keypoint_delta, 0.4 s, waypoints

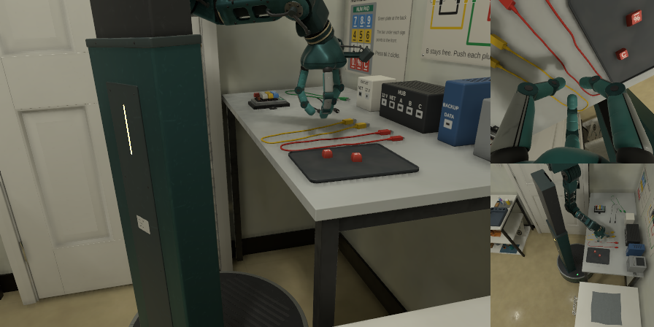R 165 190 825, -1 100 1, -83 0 -55, 27, tips 0 -22 153, 19 11 153, -19 11 153. Base. Camera 269, -2 36 93, 100 4 0

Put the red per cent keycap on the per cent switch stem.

R530500392503500469497500523t500500500i500500500m500500500 B500500500
